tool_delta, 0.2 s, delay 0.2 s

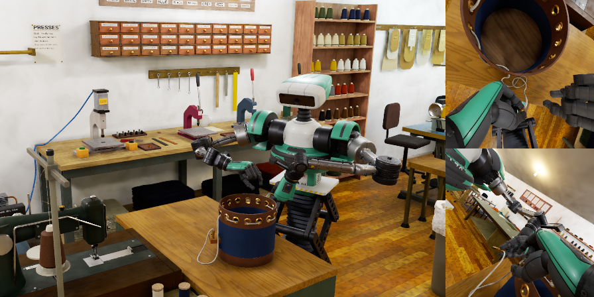R 149 626 1823, 53 81 -25, 75 -59 -29, 13, tips 15 26 124, 15 66 125, 7 43 74, -10 40 66, -22 39 59. L 216 665 1820, -25 45 86, 24 -83 51, 0, tips 15 -37 124, 16 -56 126, 7 -45 63, -10 -43 56, -22 -42 51. Base. Camera 1708, 0 25 97, 100 -2 0

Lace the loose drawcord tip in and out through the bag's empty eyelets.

R474501496513508505492t501505499i501496500m500500500r500500500l501501500 L497503503512465535501t501490497i502511496m500500500r500500500l501501501 B500500500
